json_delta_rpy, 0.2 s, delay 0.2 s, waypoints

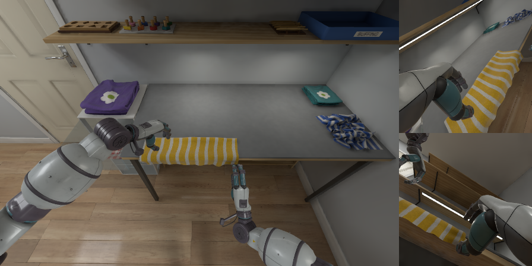R 528 -173 781, 100 4 -7, 7 0 100, 67, tips 21 14 153, 30 102 155, 6 102 155. L 618 177 915, 17 -11 -98, -82 53 -20, 52, tips 22 -22 154, 30 -94 155, 6 -95 155. Base. Head 0 49. Camera 163 0 1493, 66 0 -75, 0 -100 0

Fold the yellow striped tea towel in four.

{"right": {"position": {"x": 0.0, "y": -0.2, "z": 1.1}, "rotation": {"roll": 0.0, "pitch": 0.1, "yaw": 0.5}, "thumb": {"thumb_x": 0.1, "thumb_y": 0.1, "thumb_z": 0.0}, "index": {"index_x": 0.0, "index_y": 0.2, "index_z": 0.0}, "middle": {"middle_x": 0.0, "middle_y": 0.1, "middle_z": 0.0}}, "left": {"position": {"x": 29.9, "y": -80.0, "z": 0.0}, "rotation": {"roll": 2.8, "pitch": 3.2, "yaw": -13.4}, "thumb": {"thumb_x": 0.1, "thumb_y": 0.2, "thumb_z": 0.0}}, "base": {"forward": 0.3, "left": -0.1, "turn_left": 0.0}, "head": {"pan": 0.0, "tilt": -0.1}}
